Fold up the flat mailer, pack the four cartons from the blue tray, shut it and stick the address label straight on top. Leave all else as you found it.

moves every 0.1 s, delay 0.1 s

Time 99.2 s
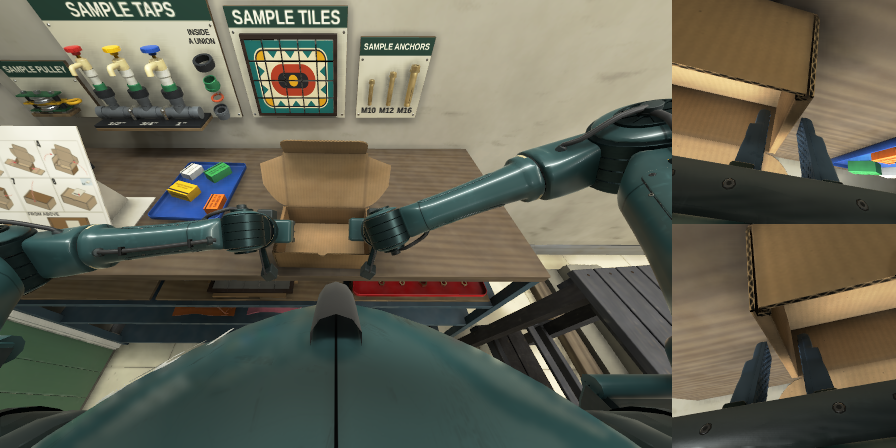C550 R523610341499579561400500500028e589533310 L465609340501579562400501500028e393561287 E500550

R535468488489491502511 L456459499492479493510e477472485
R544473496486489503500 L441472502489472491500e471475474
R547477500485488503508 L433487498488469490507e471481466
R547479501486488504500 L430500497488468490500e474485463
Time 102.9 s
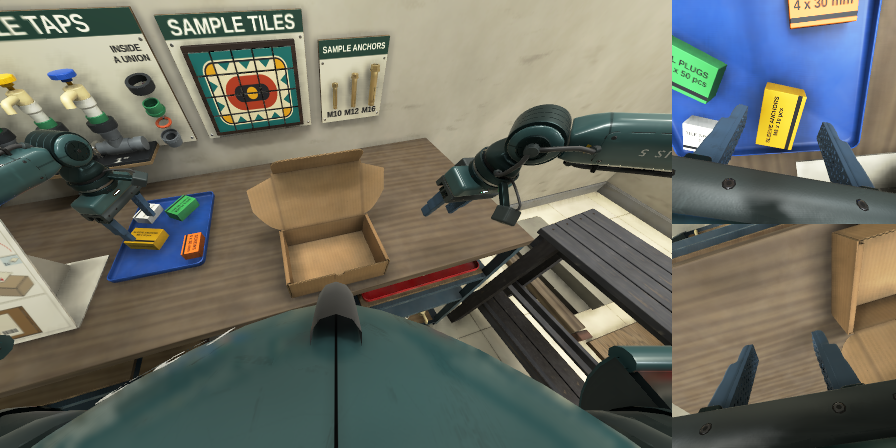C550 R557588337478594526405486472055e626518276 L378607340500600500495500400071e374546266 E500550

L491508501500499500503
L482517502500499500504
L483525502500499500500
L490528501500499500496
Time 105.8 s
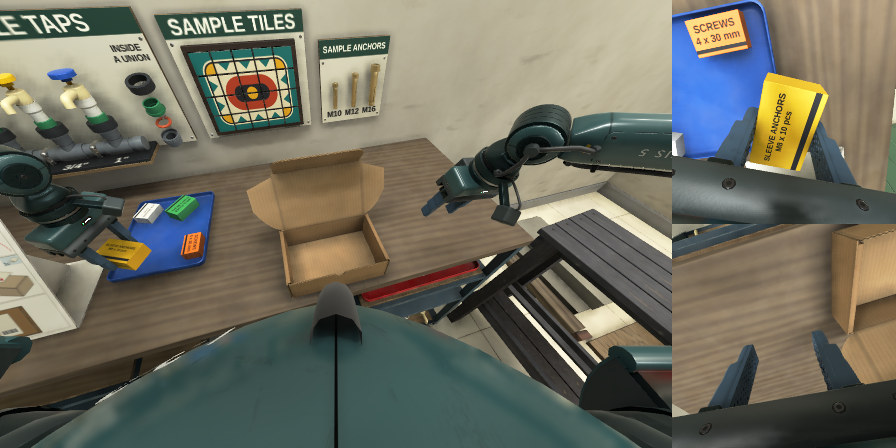C550 R557587337478594526405486472055e626518276 L391598311499600500486500401050e368536242 E500550

L520489465500507499500
L516488474500507500500e501492480
L519489488500509500500
L528490503500512500500
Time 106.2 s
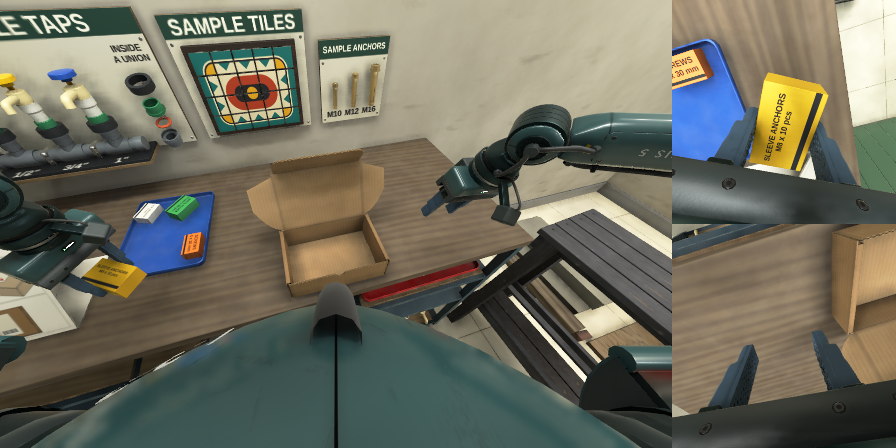C550 R557587337478594526405486472055e626519276 L399594298500600501476500403050e368529231 E500550

L551493521499516499500
L573494533500519500500
L591496530500520499500e521532596
L598498521500519499500e536513598
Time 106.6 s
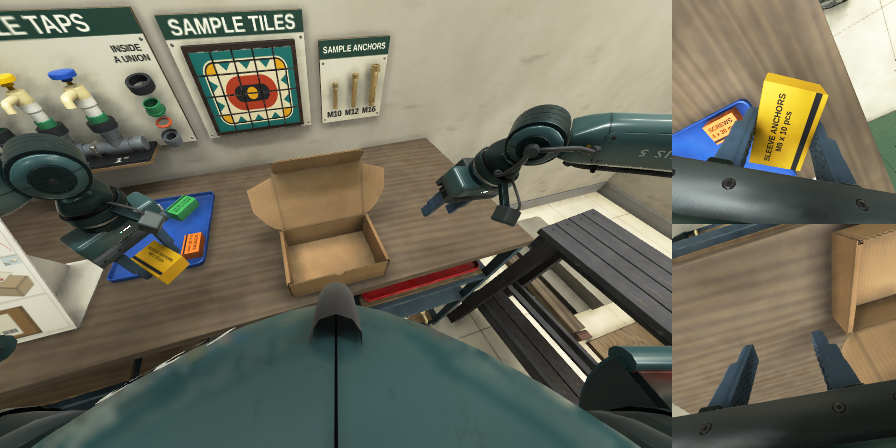C550 R557588337478594526405486472055e626518276 L423591307500600500453500412050e369538249 E500550

L595499508501520500500e544503588
L588501496501521500500e552505575
L572505491500521499500e549507556
L555506493499520499500
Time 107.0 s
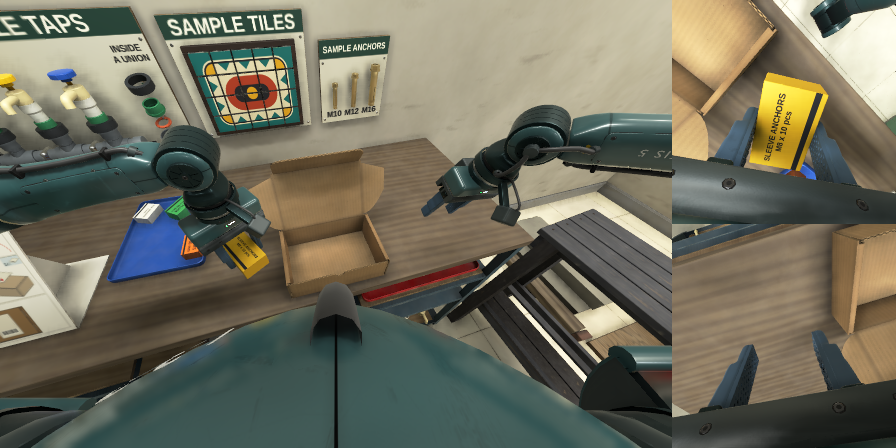C550 R557588337478594526405486472055e626518276 L461592310499600500429500429050e387543287 E500550

L540508502499519499500
L531510514500518499500
L528511527500517499500
L529511536500516500500
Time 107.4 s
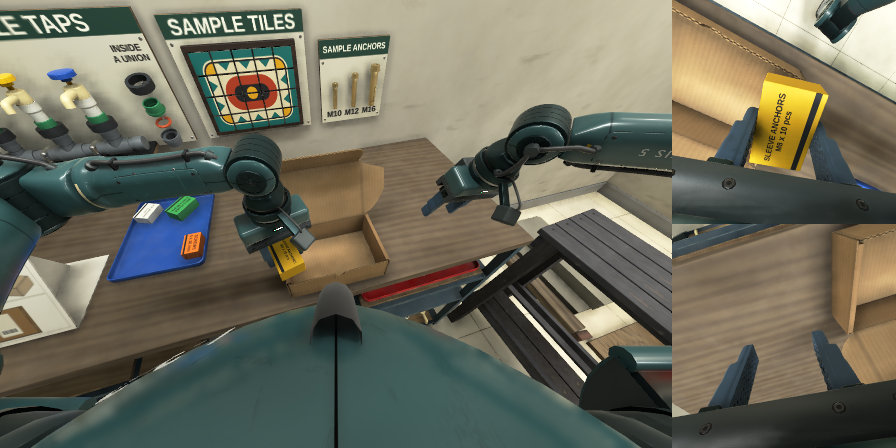C550 R557587337478594526405486472055e626518276 L478595313500600500413500451050e403546300 E500550

L529518541501515500500
L528530541501513500500
L519541529500509500500
L508546513
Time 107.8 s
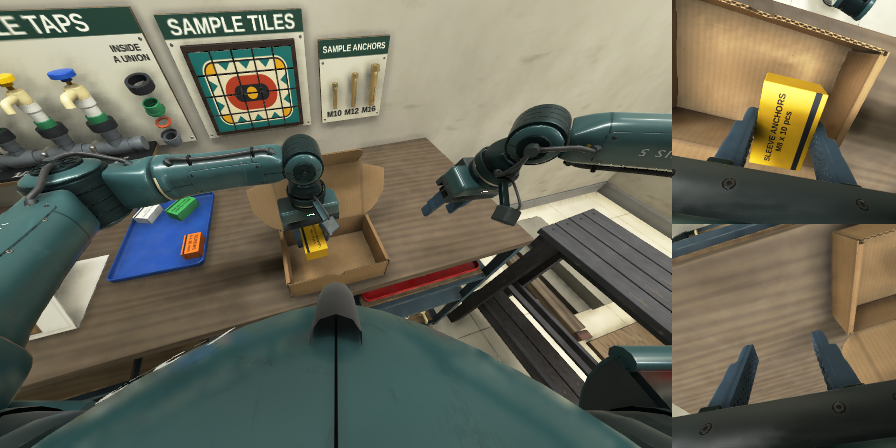C550 R557587337478594526405486472055e626518276 L489606330500600500405500470050e416549307 E500550

L501540503501501499500
L499531500501500499512
L500517500
hold
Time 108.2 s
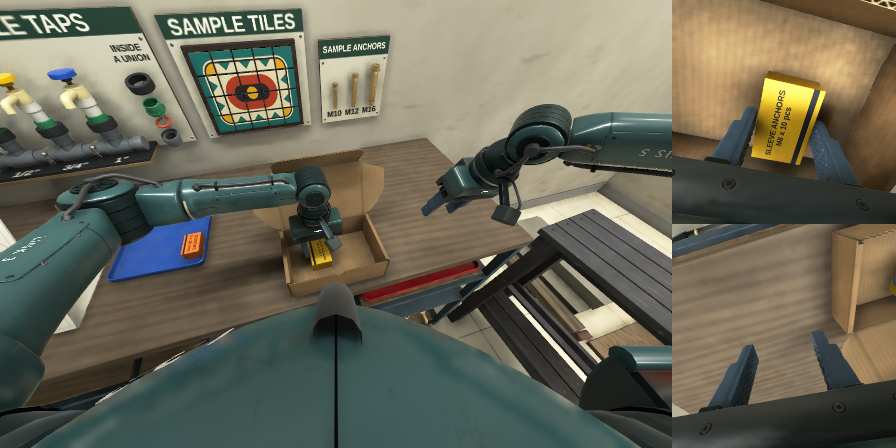C550 R557587337478594526405486472055e626518276 L490621331500600500404500472057e420558306 E500550

hold
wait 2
L499487500
L498471500
L493458499500503500500
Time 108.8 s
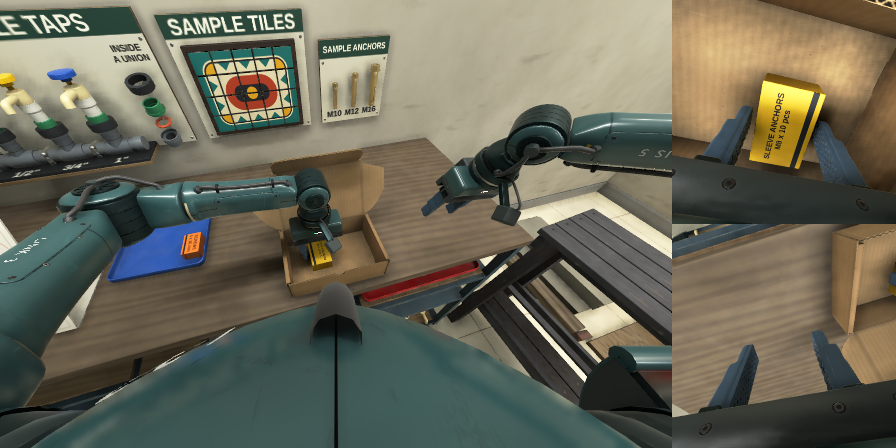C550 R557587337478594526405486472055e626518276 L490620331500600500404500472062e420558306 E500550

L485455496500508500505
L466467492500516500500
L449483488499524501506
L439495486499529501500
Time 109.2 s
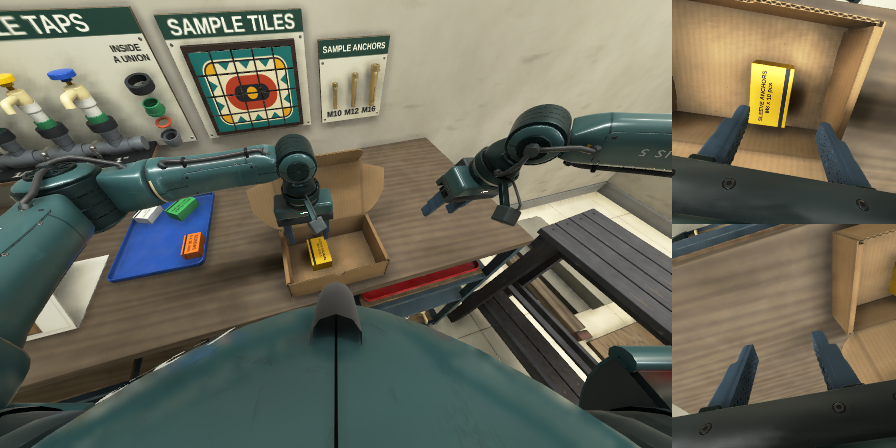C550 R557588337478594526405485472055e626518276 L483603330501600501401501484067e412550305 E500550

L438499486500531501504
L438502489500531500500e451489459
L437503494499532501504
L437503501499533501500
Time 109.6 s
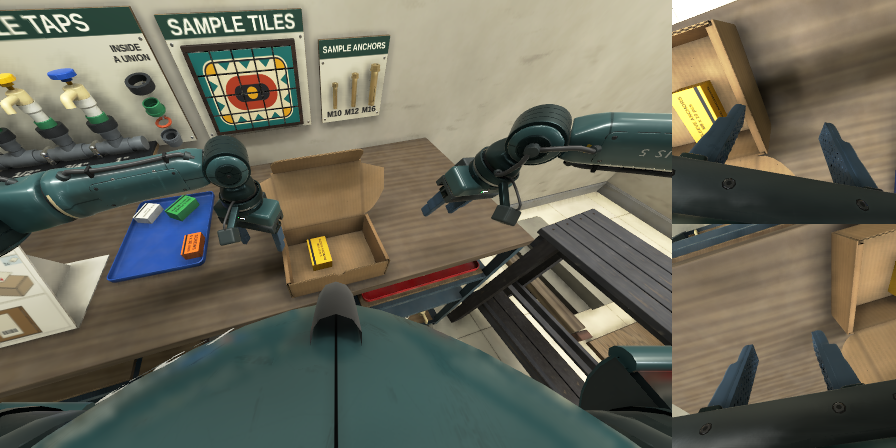C550 R557587337478594526405485472055e626518276 L457602324501600501404500527075e390546290 E500550

L438504507500535501504
L439506514500535501500
L441507519500535501504
L445507522500534501500
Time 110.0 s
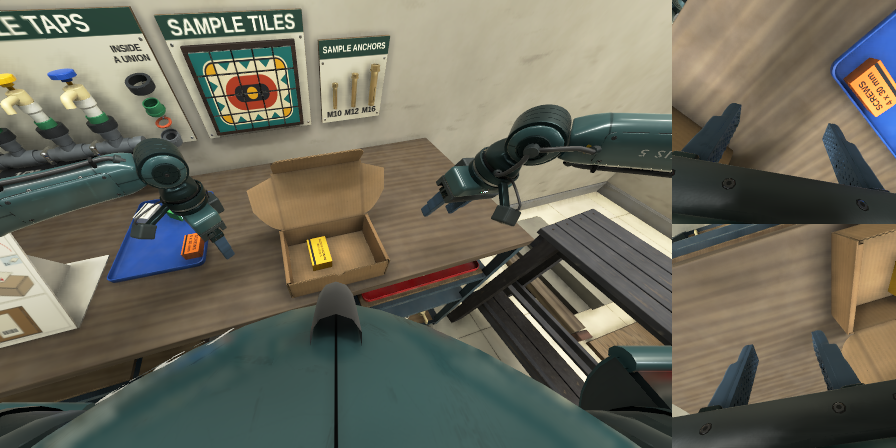C550 R557588337478594526405486472055e626519276 L431604326500600500428500569083e378543274 E500550

L450506522500531501500
L460505519500525501500
L471504514500519500500
L485502508500511500500
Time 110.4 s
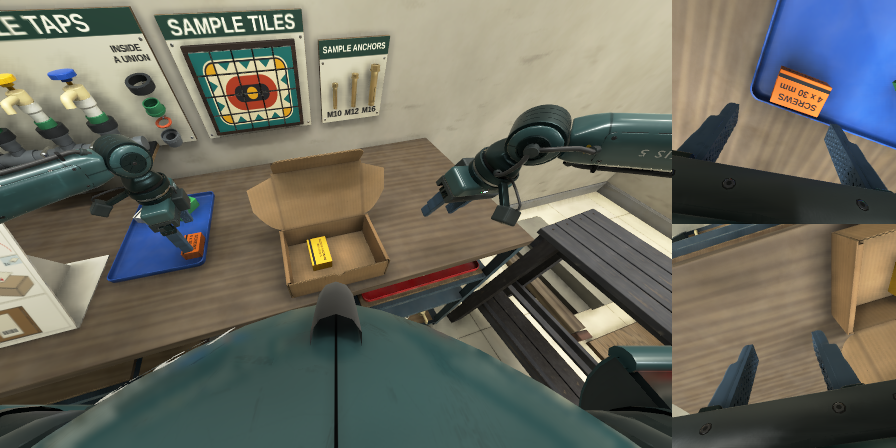C550 R557588337478594526405486472055e626518276 L410606334500600500464500593087e375542269 E500550

L495500503500504501503
hold
L500500500
hold
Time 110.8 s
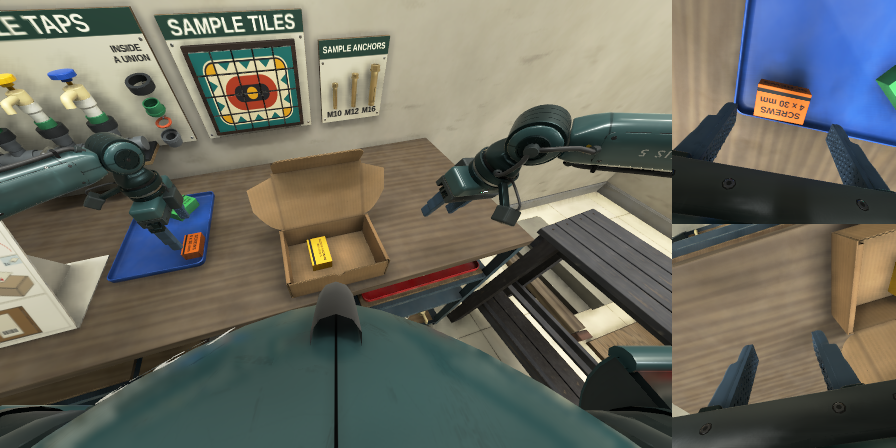C550 R557588337478594526405486472055e626518276 L406607336500600500473500596090e375542269 E500550

hold
L502510499500499500500
L503520499e501501502
L502526499e502504503
L501525499500499500496
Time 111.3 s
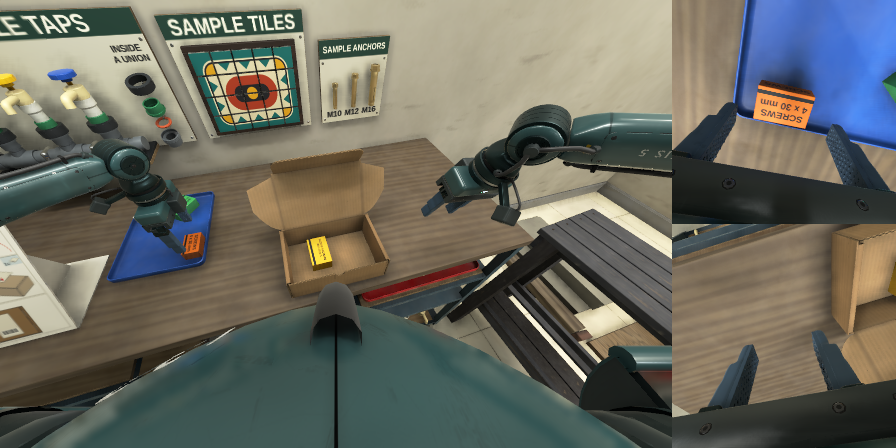C550 R557588337478594526405486472055e626518276 L406611336500600500472500596090e376543270 E500550

L501521499
L501515500501500500496
L500509500
L500506500500500500496
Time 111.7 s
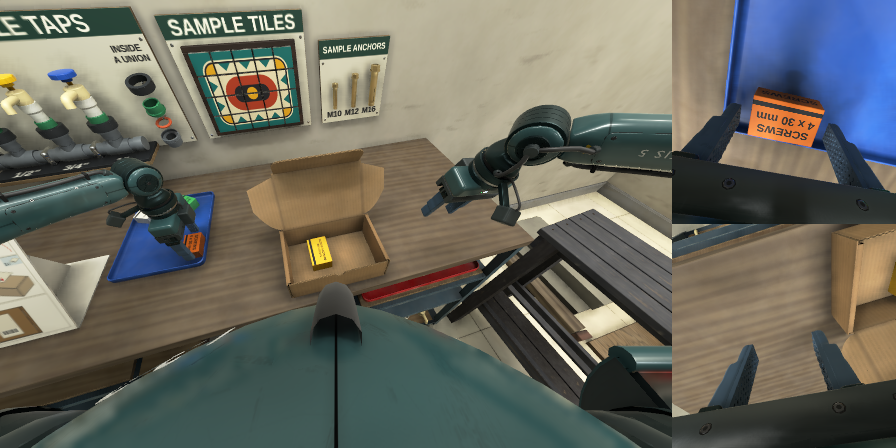C550 R557588337478594526405486472055e626518276 L407620336500600500472500596083e377546270 E500550

L499503500
L500503500500500500496
hold
L500501500500500500496
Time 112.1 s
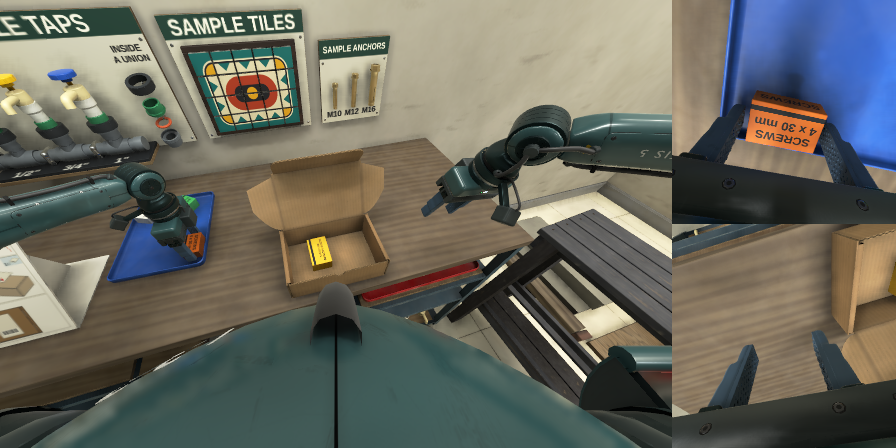C550 R557588337478594526405486472055e626518276 L407622336500600500472500596075e377546271 E500550

L500500500
L500500500500500500496
hold
L500500500500500500496
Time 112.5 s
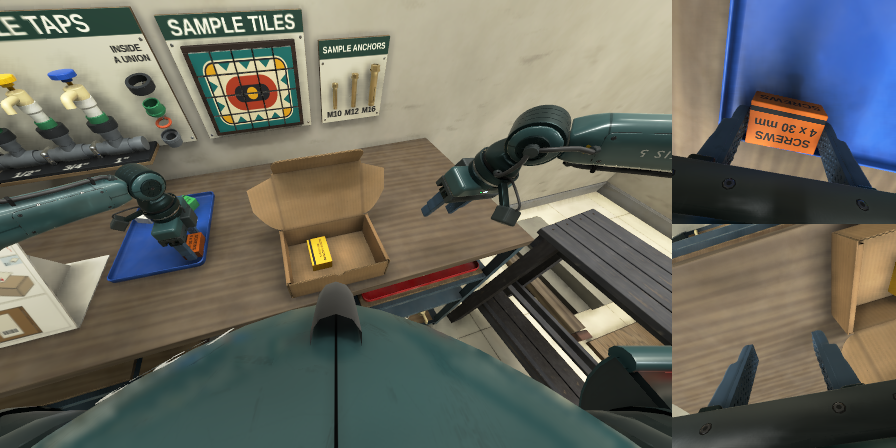C550 R557588337478594526405486472055e626518276 L407622336500600500472500596067e377546271 E500550

hold
L500500500500500500496
L500498500
L500486500500500500496
L501472500500500500505
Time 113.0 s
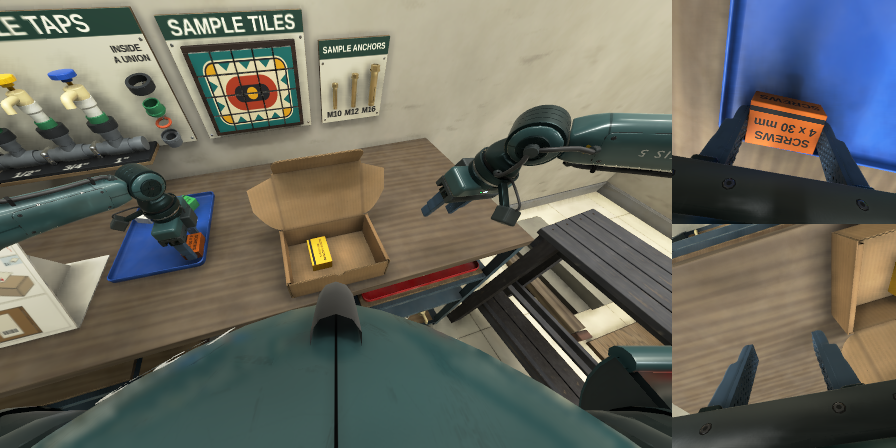C550 R557588337478594526405486472055e626519276 L407622336500600500472500596065e377546271 E500550

L507459498
L516453494
L531457488
L545468484e502491507
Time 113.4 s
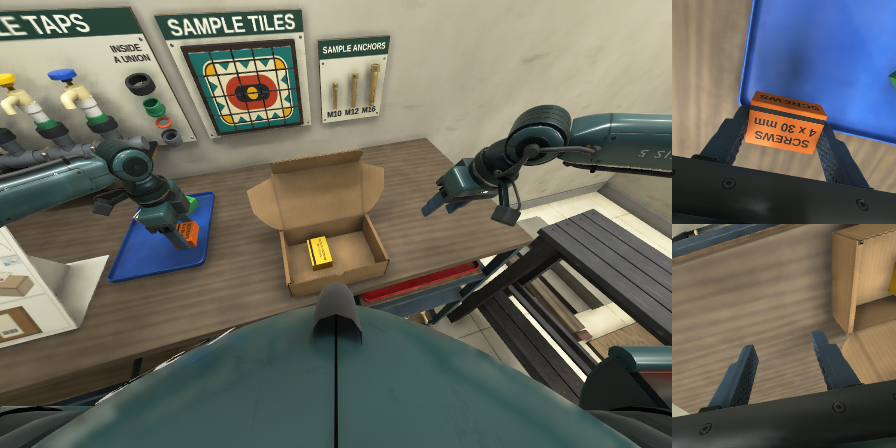C550 R557588337478594526405486472055e626518276 L410607335500600500472500596064e375542269 E500550

L555480483e508496517
L558488484e513499524
L560495485500500499500e518502529
L561500487
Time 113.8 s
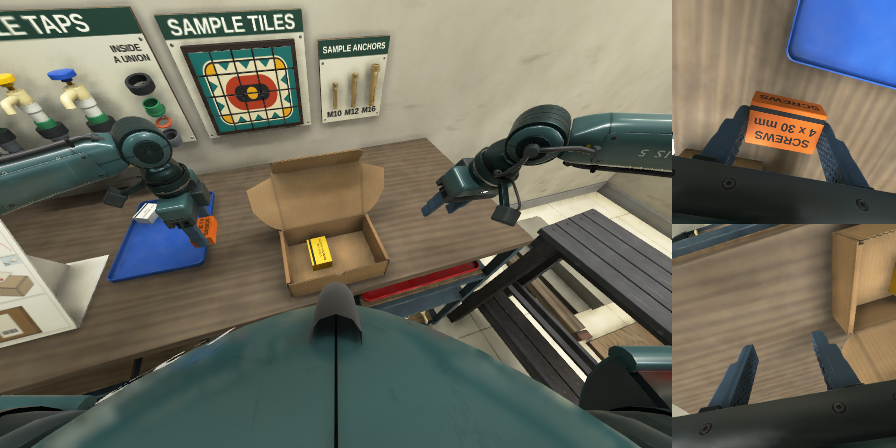C550 R557588337478594526405486472055e626518276 L431597328499600500472500596064e379540275 E500550

L562504488
L562505490
L562506490
L559509490e542509534
